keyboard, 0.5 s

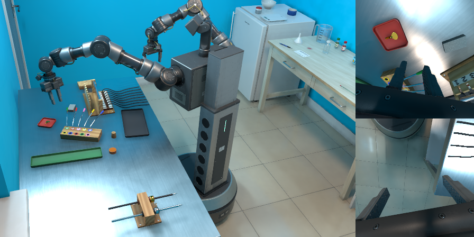R -113 1069 2211, 0 100 0, -77 0 -64, 110. L -607 1092 1730, 19 97 -16, 64 0 77, 33. Base. Camera 2009, 3 56 83, 100 -5 0

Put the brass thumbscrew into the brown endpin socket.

L> a37 f24 s32 k3 e45 l2
